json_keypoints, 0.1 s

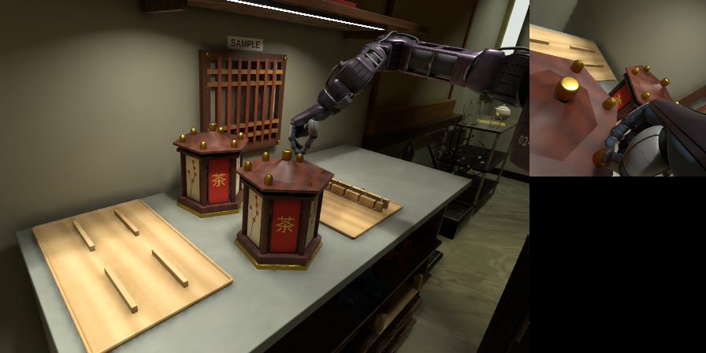R 511 -210 228, -1 0 -100, 95 -31 -1, 0, tips 15 35 102, 21 50 105, 4 38 99, -8 35 50, -18 34 45. Base. Camera 619 519 446, -3 -93 -37, -100 1 6
{"arm": {"points": [511.7, -210.6, 348.1, 501.6, -207.0, 228.1, 520.6, -213.3, 228.0], "thumb": [15.2, 35.0, 102.5], "index": [20.6, 50.2, 105.1], "middle": [4.4, 38.4, 98.7], "ring": [-8.1, 34.7, 50.3], "little": [-18.1, 33.6, 45.4]}, "base": [0.0, 0.0, 0.000]}

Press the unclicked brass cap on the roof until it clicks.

{"arm": {"points": [508.2, -223.9, 362.4, 493.0, -218.1, 242.5, 522.0, -228.7, 242.3], "thumb": [14.2, 24.0, 103.5], "index": [20.6, 59.2, 105.1], "middle": [5.4, 51.4, 101.7], "ring": [-8.1, 34.7, 52.3], "little": [-18.1, 33.6, 46.4]}, "base": [0.0, 0.1, 0.000]}
